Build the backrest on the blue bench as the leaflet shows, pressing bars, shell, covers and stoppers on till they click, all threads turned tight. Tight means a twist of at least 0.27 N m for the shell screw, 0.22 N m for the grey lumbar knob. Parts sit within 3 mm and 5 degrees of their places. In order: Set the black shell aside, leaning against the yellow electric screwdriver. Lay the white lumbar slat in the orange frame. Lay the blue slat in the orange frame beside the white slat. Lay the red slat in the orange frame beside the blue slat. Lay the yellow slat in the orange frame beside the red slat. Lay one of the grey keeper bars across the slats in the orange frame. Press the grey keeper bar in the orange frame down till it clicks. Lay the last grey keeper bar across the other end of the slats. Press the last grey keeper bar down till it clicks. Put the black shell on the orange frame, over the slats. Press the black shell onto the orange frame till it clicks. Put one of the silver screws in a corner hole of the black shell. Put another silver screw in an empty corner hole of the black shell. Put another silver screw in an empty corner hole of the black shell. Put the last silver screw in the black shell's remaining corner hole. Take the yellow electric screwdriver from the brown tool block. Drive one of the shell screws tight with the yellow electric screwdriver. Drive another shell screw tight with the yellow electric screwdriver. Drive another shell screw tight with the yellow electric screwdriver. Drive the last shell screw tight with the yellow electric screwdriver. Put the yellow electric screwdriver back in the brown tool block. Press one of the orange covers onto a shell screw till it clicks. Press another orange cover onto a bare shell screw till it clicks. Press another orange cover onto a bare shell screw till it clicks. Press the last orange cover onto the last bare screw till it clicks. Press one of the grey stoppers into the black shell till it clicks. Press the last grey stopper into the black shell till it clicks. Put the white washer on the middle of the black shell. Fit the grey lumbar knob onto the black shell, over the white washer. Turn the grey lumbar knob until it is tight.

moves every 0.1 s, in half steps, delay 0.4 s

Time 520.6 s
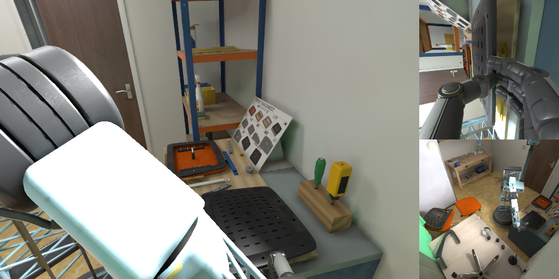C525 R531625334497538593503593462000t500503668i530503672m500520676r470523677e459514297

R493414535474498495500t500517489i500499500m500484495r500482494
R493414539475498496500t500517489
R492412542473498498500i500499500m500483494
R492412542472500496500r500481493
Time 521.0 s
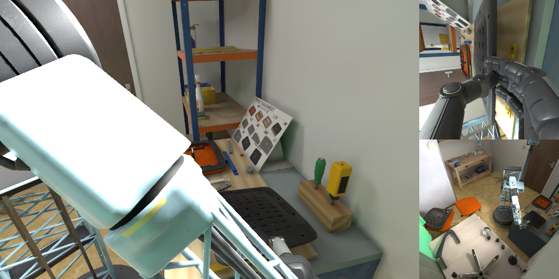C525 R531614336499546589505589454000t500504669i530500671m500521677r470523678e456501297

R491410543471500494500t500518488i500498500
R489414548472500496500
R489418556470498497500
R488422563470498497500m500482494
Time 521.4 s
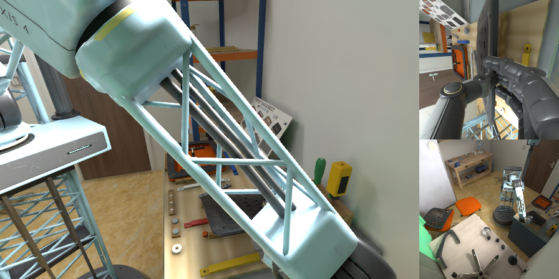C525 R529599343500560580508580441000t500504670i530499671m500521677r470523678e453474307

R487426568472498496500t500516489r500490497
R485432572472498496500t500514490i500499500m500480494
R486442571472498496500
R491464547482500497500i500498500
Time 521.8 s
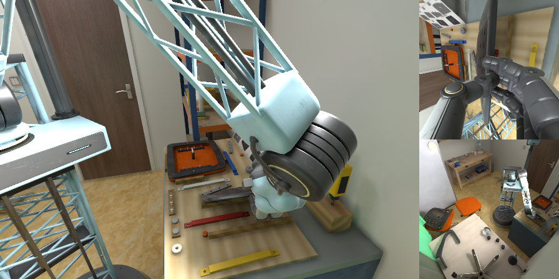C525 R528581354503576565511564424000t500507669i530498671m500522677r470510673e445450322

Rm500479493r500499500
R500500496
Rt500513490
Rt500508493i500503501m500483495r500503501
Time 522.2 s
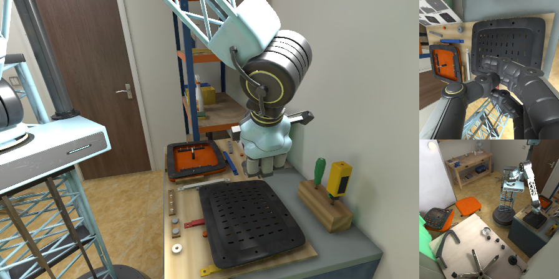C525 R525568368505587549514548414000t500507669i530497671m500522678r470504672e437432341

Rt500502497i500506503m500487497r500506503
Rt500498500i500508504m500490498r500508504
R500500500t500495501i500508504m500494499r500508504
R497508511497490495500t500485504i500515505m500503501r500514504
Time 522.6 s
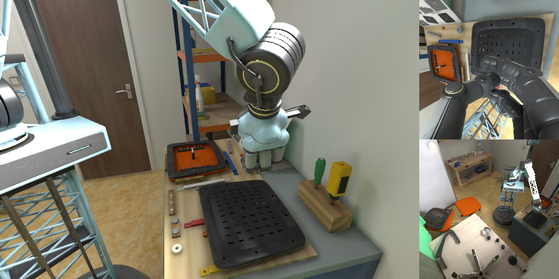C525 R525567368505587548513547413000t500507669i530495671m500522678r470504672e435430344

R495518524493478488500t500459508i500531506m500523503r500532505
R493528532488468484500t500445507i500547504m500534503r500540503
R492532537486462480500t500445503i500548500m500539500r500541500
R491534540483456480500t500460498i500534498m500528498r500527498
